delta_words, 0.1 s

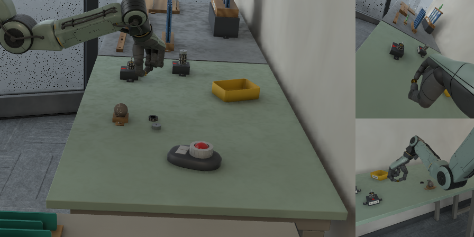R -67 598 1777, 1 100 0, 40 0 92, 3, tips 22 40 128, 24 71 131, 8 54 78, -13 51 70. Camera 1416, 2 38 92, 100 -6 0

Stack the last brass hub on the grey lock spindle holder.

R left 17 up 13 away 56 cw 4 tipleft 1 close 3t500505498i501495498m500500499r500501499
